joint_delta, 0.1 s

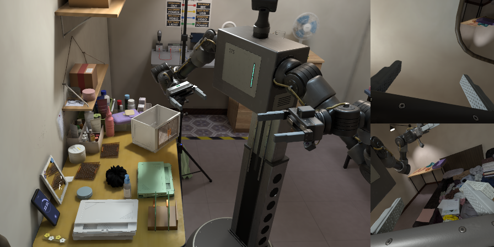R joints 16 39 -18 142 -53 11 -105, 319 -64 495, -2 100 -7, 98 1 -18, 110. L joints -16 57 70 139 -61 6 -85, 417 447 667, 91 -40 -7, 40 91 6, 110. Torso joints 934. Base. Camera 1019 959 1091, -48 -73 -49, -85 52 5

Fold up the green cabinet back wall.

R496502502511502495503500 L496495518506494509506500 B525500500
